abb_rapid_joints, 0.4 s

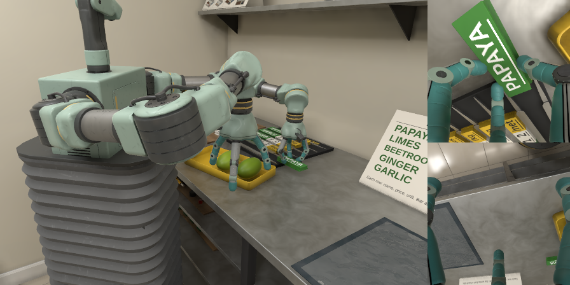R joints 99 31 -83 111 -120 122 130, 440 -110 188, 0 0 -100, 0 100 0, 142, tips 0 -82 147, 71 41 147, -71 41 147. L joints 88 41 -92 73 -123 103 -137, 593 309 48, 1 0 -100, -74 -68 0, 38, tips 0 34 146, 20 -14 145, -19 -13 145. Torso joints 348. Base. Camera 523 -796 523, -19 91 -36, 98 20 0
T_ROB_R: MoveAbsJ [99.5,30.7,-82.7,110.7,-120.0,121.7,129.5], vmax, fine, tool0;
T_ROB_R: g_MoveTo 142.1;
T_ROB_R: Set_thumb [0.0,-81.8,146.7];
T_ROB_R: Set_index [70.7,40.8,146.7];
T_ROB_R: Set_middle [-70.7,40.8,146.7];
T_ROB_L: MoveAbsJ [87.5,40.7,-92.0,73.3,-123.5,103.3,-137.1], vmax, fine, tool0;
T_ROB_L: g_MoveTo 37.9;
T_ROB_L: Set_thumb [0.0,33.5,146.4];
T_ROB_L: Set_index [19.8,-13.7,144.8];
T_ROB_L: Set_middle [-19.1,-13.4,145.3];
Set_torso [347.6];
Set_base [0.0,0.0,0.0];

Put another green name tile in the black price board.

T_ROB_R: MoveAbsJ [99.5,30.7,-82.7,110.7,-120.0,121.7,129.6], vmax, fine, tool0;
T_ROB_L: MoveAbsJ [85.1,44.8,-90.1,77.7,-125.2,102.9,-136.6], vmax, fine, tool0;
T_ROB_L: g_MoveTo 23.4;
T_ROB_L: Set_thumb [0.0,21.5,142.4];
T_ROB_L: Set_index [14.8,-5.4,141.8];
T_ROB_L: Set_middle [-16.7,-6.7,143.3];
